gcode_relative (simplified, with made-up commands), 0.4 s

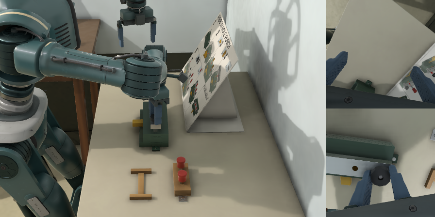R 379 -39 898, 0 0 -100, 35 -94 0, 30. L 323 338 992, -1 0 -100, 94 34 -1, 110. Base. Camera 356 -1261 1673, 3 85 -52, 100 -4 0

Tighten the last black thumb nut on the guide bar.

T1 G91 G1 X0.0 Y0.0 Z0.0 A0.0 B0.0 C-47.9 S23.8
